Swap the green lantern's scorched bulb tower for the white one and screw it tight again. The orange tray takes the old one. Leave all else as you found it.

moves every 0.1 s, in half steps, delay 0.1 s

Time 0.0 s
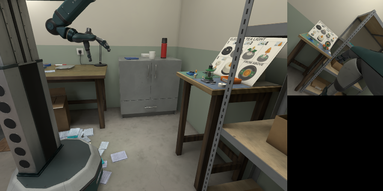C520 R442516450547588504588453497096t515488623i521606624m504606625e454420446

hold
Rm500498500
Ri498500500m500481499
Ri496500500m500456485
Ri495500500m501444462
Rm502457456
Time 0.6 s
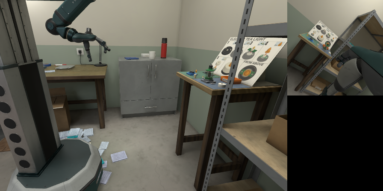C520 R442516450547588504588453497077t515488623i517605624m505554601e454420446

Ri498500500m502480467
Rm501495486
Rm501498493
Rt500501500i499499500m500500495
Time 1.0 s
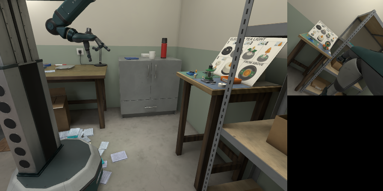C520 R442516450547588504588453497071t515488623i516605624m506543578e454420446

R510504498500500504500t500511501i499489501
R524510496499502512500t500514501
R542516492498502521500t500515501i500485501
R559518489497502528500t500513500i500487500
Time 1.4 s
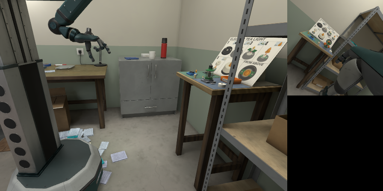C520 R448519449538593503593462497049t515503624i515591625m506543574e455413445

R566512486497502532500t500513500i500487500
R563502485498502534500t500513500i500488500
R556492483498502534500t500512500i500488500
R549482482499502536500t500510500i500495500
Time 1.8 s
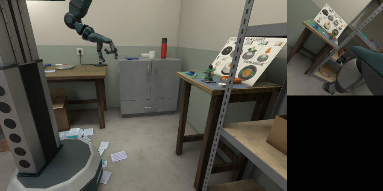C520 R459520446518598501598482496029t515516624i515577625m506543574e456392442

R541476484499502531500t500502500i500495500
R528476485500502524500t500502500i500497500
R514484492500502515500t500499500i500499500
R505492496t500505499i500495499m500500499
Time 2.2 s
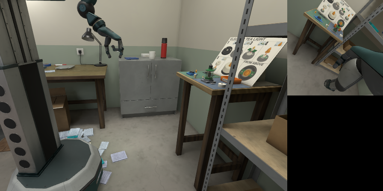C520 R464515443500600500600500494023t515520624i515573625m506543574e453377440

Rt500500499i500499500m500500501
Rt500504500i500496500m500500499
Rt500499500i500501500m500500501
Rt500503500i500496499m500500499
Rt500500501i500501500m500500501 B500500498
B500500496
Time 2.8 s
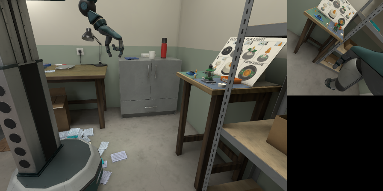C520 R464515443500600500600500494018t515523624i515569625m506543574e452376440

B500500494
B501500493
B501500491
Rt500500499 B501500489
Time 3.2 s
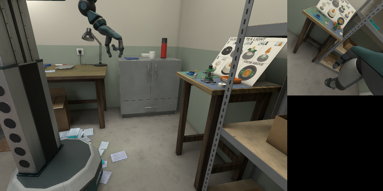C520 R464515441500600500600500492020t515522625i515571625m506543574e453376438

B501500487
B501500486
B501500486
B501500485
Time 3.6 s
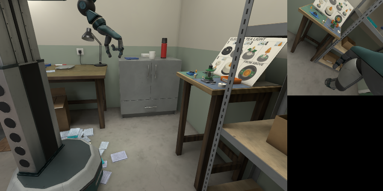C520 R465515437500600500599500488020t515523624i515571625m506543574e453376434

B501500484
B501500483
B501500482
B501500482
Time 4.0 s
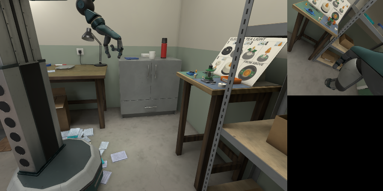C520 R465515431500600500599500483020t515523624i515571625m506543574e452376429

B501500482
B501500482
B502500482
B502500483
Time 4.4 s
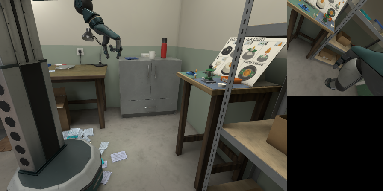C520 R464515425500600500598500478020t515523624i515571625m506543574e452376424

B501500484
B501500484
B501500485
B501500486
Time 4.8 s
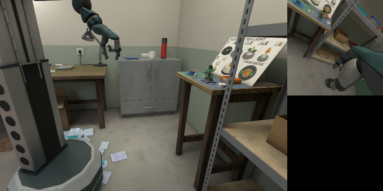C520 R464515421500600500597500474020t515523624i515571625m506543574e451376420

B501500488
B502500488
B503500489
B503500490
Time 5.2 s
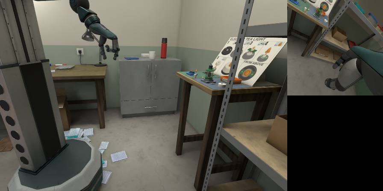C520 R462515418500600500596500471020t515523624i515571625m506543574e450376417

B503500493
B502500495
hold
hold
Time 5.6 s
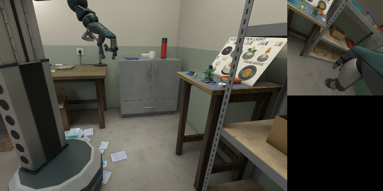C520 R462515416500600500595500469020t515523624i515571625m506543574e451376415

hold
hold
hold
hold
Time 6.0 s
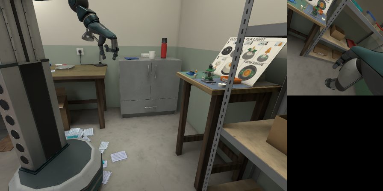C520 R463515415500600500595500469020t515523624i515571625m506543574e451376415

hold
hold
hold
hold
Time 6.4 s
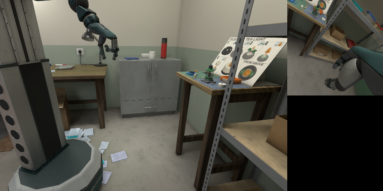C520 R463515416500600500595500469020t515523624i515571625m506543574e451376416

hold
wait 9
B495500500
B484500500
B469500500
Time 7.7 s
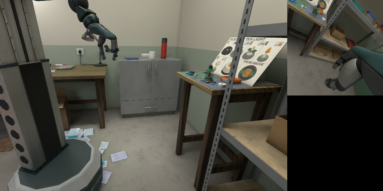C520 R462516416499600500595501469020t515523624i515571625m506543574e448376416

B455500500
B444500501
B440500501
B442500501
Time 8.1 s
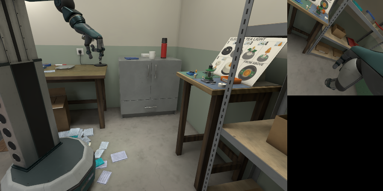C520 R439515422500600500595500469020t515523624i515571625m506543574e428376422

B452500501
B465500500
B479500500
B489500503
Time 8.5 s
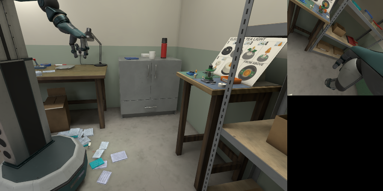C520 R427516422499600501595501468020t515522624i515571625m506543574e413376425

B496500496
B498500484
B499500472
B500500461
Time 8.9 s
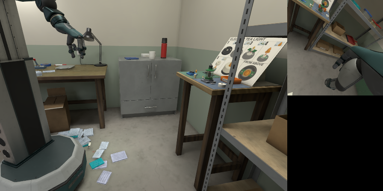C520 R424515422500600500593500464020t515522624i515571625m506543574e411376422

R492500493 B501500451
B501500442
B501500435
B502500428
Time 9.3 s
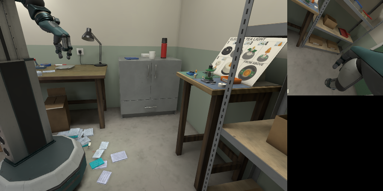C520 R414514407501600500587499450020t515522624i515571625m506543574e404376408

B503501423
B503501419
B501501417
R495498504 B500501416
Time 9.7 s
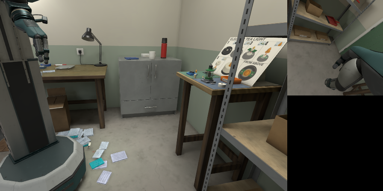C520 R403515384500600500573500432020t515522624i515571625m506543574e392376390

B500501413
R499502518 B501501413
B500501419
B499501425
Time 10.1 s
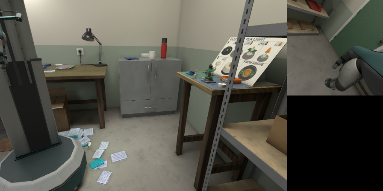C520 R385515366499600500554501416020t515522624i515571625m506543574e374376374

B499501429
R492506497 B501501435
R502504505500500500500 B501500442
B500500451
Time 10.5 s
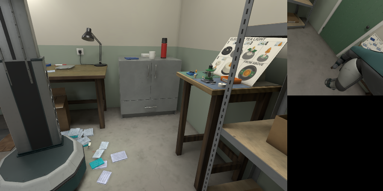C520 R365515356500600501537500407020t515522624i515571625m506543574e357376366

B500500460
R495502502 B501500469
B500500480
B499500490
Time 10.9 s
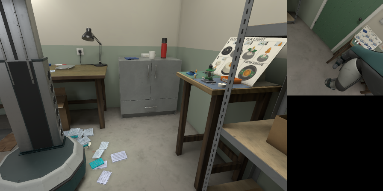C520 R355515353500600500527500404020t515522624i515571625m506543574e348376363

R506506493
hold
hold
hold
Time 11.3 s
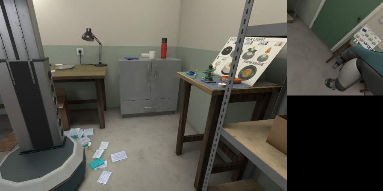C520 R355515353500600500527500404020t515522624i515571625m506543574e348376363

hold
B501500501
R491500500 B509500504
B522500509
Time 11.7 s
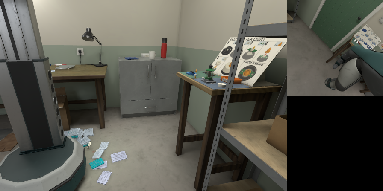C520 R357515352500600500528500404020t515522624i515571625m506543574e349376362

B537500514
B550501516
B558501521
B561501523
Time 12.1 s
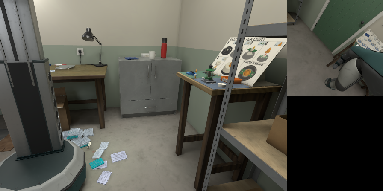C520 R375515336499600499533500406020t515522624i515571625m506543574e361376345

B558501524
B553501522
B544501518
B531500513
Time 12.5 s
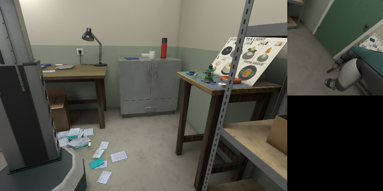C520 R383515314501600501539501408020t515522624i515571625m506543574e375376327

B516500507
B505500505
B504500508
B508500514
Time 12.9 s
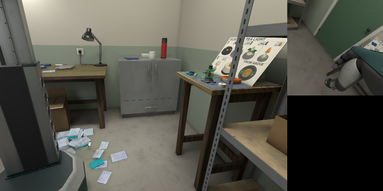C520 R387515315500600500541500409020t515522624i515571625m506543574e378376323

B513500521
B518500527
B522501533
B526501538
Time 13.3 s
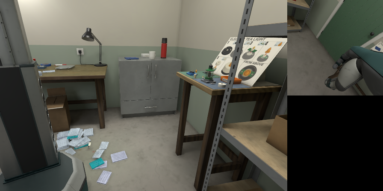C520 R398515312500600500548500412020t515522624i515571625m506543574e389376320

R497500497 B530501542
B534501547
R505502502 B538502554
B541502560
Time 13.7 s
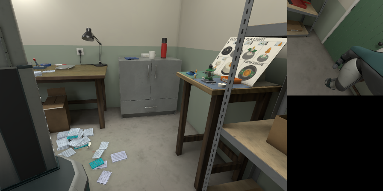C520 R418515309500600500559500420020t515522624i515571625m506543574e408376316

R500500500 B544503563
B547503568
B550503571
B552504574
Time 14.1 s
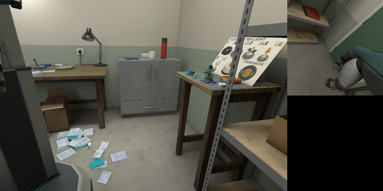C520 R447515310500600501574500433020t515522624i515571625m506543574e436376315

B555504579
B556504580
B558505583
B558505585
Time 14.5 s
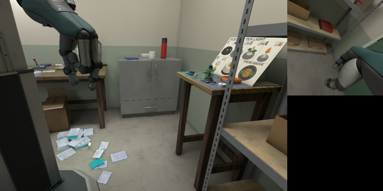C520 R485515321500600501590500455020t515522624i515571625m506543574e469376321

B560505584
B561505586
B560505587
B561505587
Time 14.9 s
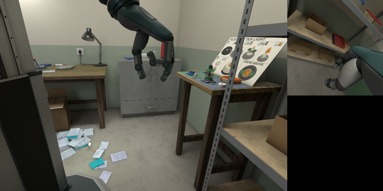C520 R514515337500600501597500477020t515522624i515571625m506543574e502376336

B560505586
B560505586
B558505584
B557505581
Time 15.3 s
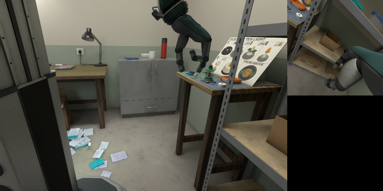C520 R541515363500600500600500502020t515522624i515571625m506543574e529376359

B555505579
B554505576
B552505573
B549504568
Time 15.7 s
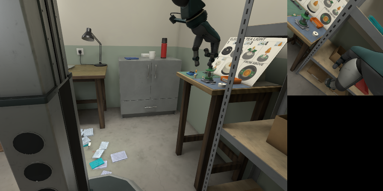C520 R559515392500600500597500525020t515522624i515571625m506543574e549376385

B546504563
B542503558
B539503554
B536503549
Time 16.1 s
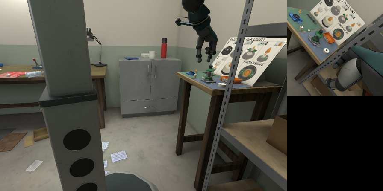C520 R569515421499600500589500545020t515522624i515571625m506543574e560376409

B532502543
B529502536
R499498498 B525502530
B521501524
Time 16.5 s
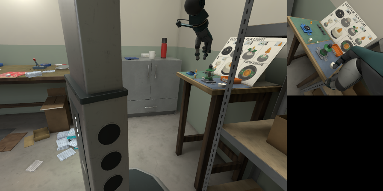C520 R572515437500600500584500554020t515522624i515571625m506543574e564376427

B516501517
R499500498 B511501513
B507501509
hold
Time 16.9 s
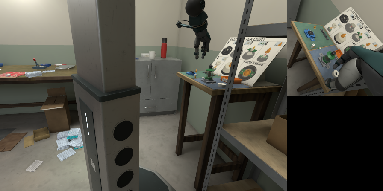C520 R574515443500600500582500558020t515522624i515571625m506543574e566376433

hold
hold
hold
hold
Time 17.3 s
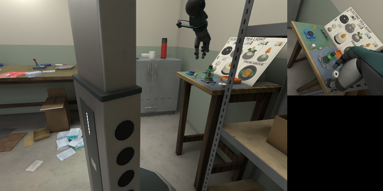C520 R574515443500600500582500558020t515522624i515571625m506543574e567376433

hold
hold
hold
R514498511 B500500500
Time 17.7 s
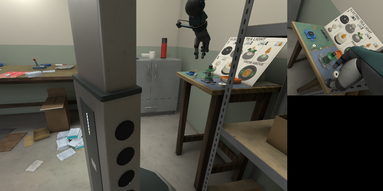C520 R574515444500600500582500558020t515522624i515571625m506543574e566376434

R531496525500498500500
R554496541
R572496553
R583502563
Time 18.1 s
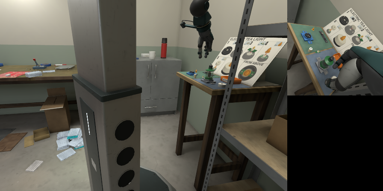C520 R584515451500600500581500559020t515522624i515571625m506543574e566374433

R584510565
R570526552
R549542535
R525552517
